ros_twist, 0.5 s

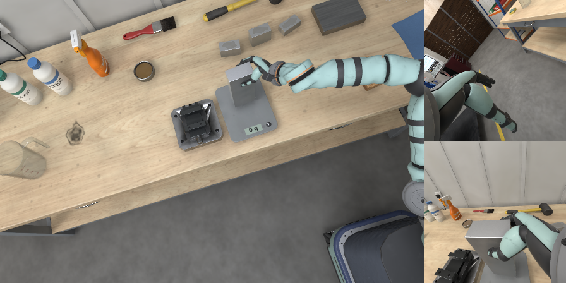R 469 -705 227, 80 -4 -59, -12 -99 -9, 31, tips 3 20 103, 19 62 105, 4 66 106. L 479 -11 239, 0 0 -100, -100 0 0, 81, tips 13 10 103, 18 -89 104, 3 -90 105. Camera 554 -249 1105, 5 -31 -95, -95 27 -14

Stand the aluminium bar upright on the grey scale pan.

right_twist: {linear: {x: -0.008, y: -0.001, z: -0.010}, angular: {x: 0.00, y: 0.00, z: 0.00}}
right_gripper: {position: 0.016}
right_thumb: {thumb_x: 0.000, thumb_y: 0.000, thumb_z: 0.000}
right_index: {index_x: 0.000, index_y: 0.000, index_z: 0.000}
right_middle: {middle_x: 0.000, middle_y: 0.000, middle_z: 0.000}
left_twist: {linear: {x: 0.000, y: 0.000, z: 0.000}, angular: {x: 0.00, y: 0.00, z: 0.00}}
left_gripper: {position: 0.081}
left_thumb: {thumb_x: 0.000, thumb_y: 0.000, thumb_z: 0.000}
left_index: {index_x: 0.000, index_y: 0.000, index_z: 0.000}
left_middle: {middle_x: 0.000, middle_y: 0.000, middle_z: 0.000}
